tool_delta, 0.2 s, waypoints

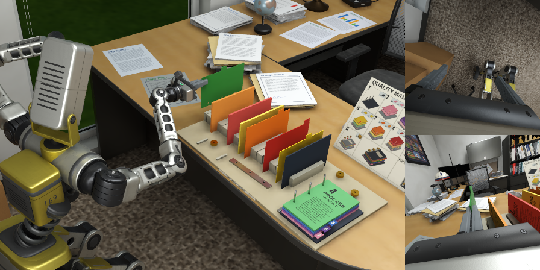R 28 1028 1756, 80 0 60, 60 0 -80, 1. L -504 1053 1702, 0 100 0, 76 0 -65, 110. Base. Camera 1972, 1 59 81, 100 -2 0

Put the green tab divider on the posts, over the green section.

R556500500500500500499 L500500500 B500500500
